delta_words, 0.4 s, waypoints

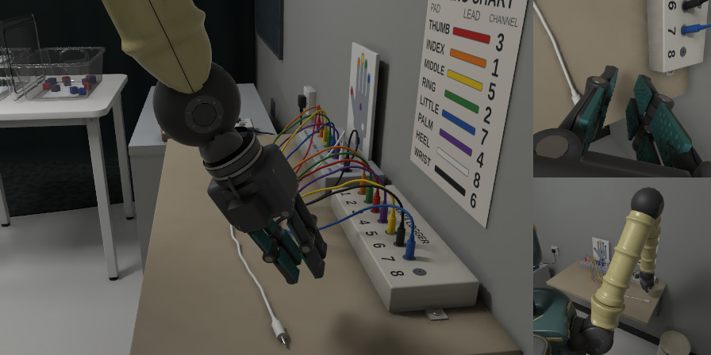R 43 326 538, 49 86 15, 85 -43 -29, 23. Base. Camera 1219, 0 38 92, 100 0 0

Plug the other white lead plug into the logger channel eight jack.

R left 31 down 5 near 12 tipnear 11 ccw 17 tipleft 18 B500500500
